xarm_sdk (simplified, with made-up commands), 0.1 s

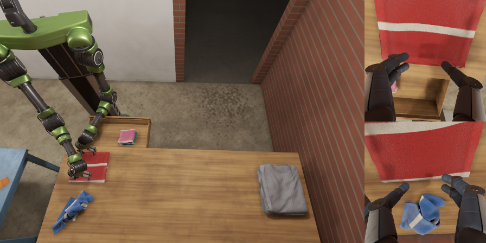R 621 -60 864, 7 -1 -100, 19 98 0, 65, tips 0 -42 145, 12 41 146, -12 41 147. L 442 -24 863, 17 -4 -98, -19 -98 0, 65, tips 0 42 146, 12 -41 147, -12 -41 147. Base. Camera 1040 579 2293, -45 10 -89, 20 98 0
right.set_servo_cartesian([620.5, -59.6, 863.6, 180.0, 3.9, 169.0])
right.set_gripper_position(440)
right.move_thumb(0.0, -41.8, 145.4)
right.move_index(11.5, 40.6, 146.5)
right.move_middle(-11.5, 40.6, 146.8)
left.set_servo_cartesian([441.8, -24.1, 863.5, 179.8, -10.1, -11.1])
left.set_gripper_position(440)
left.move_thumb(0.0, 41.8, 145.5)
left.move_index(11.5, -40.7, 146.5)
left.move_middle(-11.5, -40.6, 146.5)
base.move(0.0, 0.0, 0.0)

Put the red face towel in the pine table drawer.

right.set_servo_cartesian([621.0, -59.9, 852.1, 180.0, 3.9, 169.0])
right.set_gripper_position(446)
right.move_thumb(0.0, -41.8, 145.3)
right.move_index(11.5, 41.4, 146.3)
right.move_middle(-11.5, 41.4, 146.7)
left.set_servo_cartesian([441.6, -24.0, 852.2, 179.8, -10.1, -11.0])
left.set_gripper_position(442)
left.move_thumb(0.0, 42.1, 145.5)
left.move_index(11.5, -41.0, 146.5)
base.move(0.0, -0.2, 0.0)
